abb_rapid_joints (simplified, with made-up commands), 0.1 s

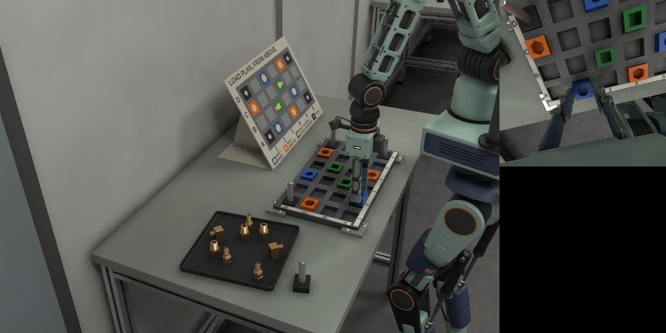R joints -73 27 -7 130 8 24 43, 174 329 62, 0 -1 -100, 27 -96 1, 41. Torso joints 432. Base. Camera -430 1372 871, 59 -62 -53, -74 -67 -4
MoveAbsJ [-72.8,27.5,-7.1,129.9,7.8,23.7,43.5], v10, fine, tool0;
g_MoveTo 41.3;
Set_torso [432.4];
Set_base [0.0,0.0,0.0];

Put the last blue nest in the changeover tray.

MoveAbsJ [-72.5,27.8,-7.1,129.6,8.0,23.7,43.5], v20, fine, tool0;
g_MoveTo 29.9;
Set_base [-0.1,0.2,0.0];
